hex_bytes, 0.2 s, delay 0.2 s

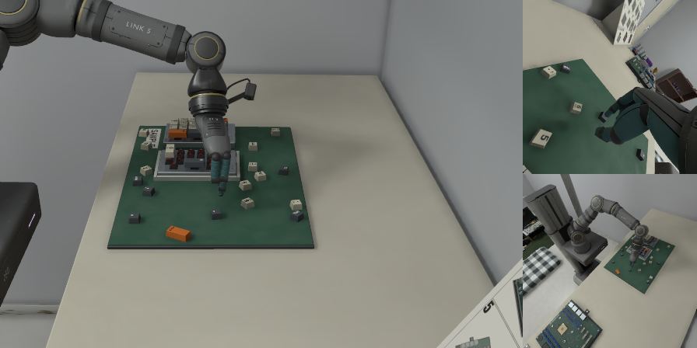R -52 555 973, 0 100 0, 16 0 -99, 13, tips 13 22 104, 13 57 106, 5 37 60. Base. Camera 607, 1 48 88, 100 -3 0

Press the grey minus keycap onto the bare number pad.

7FF80B81D7F07FB7E3D7E800800800800800800800800800800800800
